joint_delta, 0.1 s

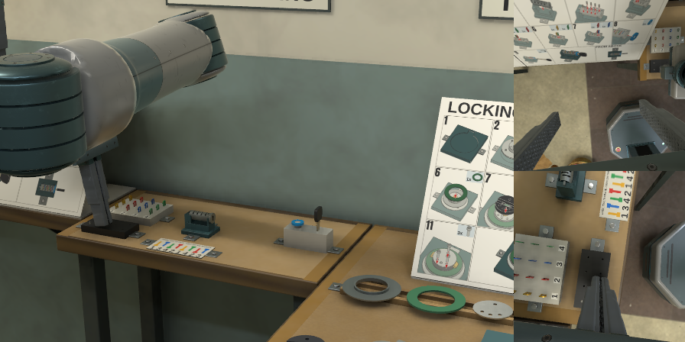R joints 91 1 -107 73 -87 84 -14, 638 33 29, -2 -18 -98, -100 9 0, 2. L joints 115 43 -98 95 -72 97 -129, 613 272 306, 0 0 -100, 0 -100 0, 128. Torso joints 666. Camera -635 -754 590, 89 34 -31, 35 -94 -2

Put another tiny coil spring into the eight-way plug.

R501501501501501502500502
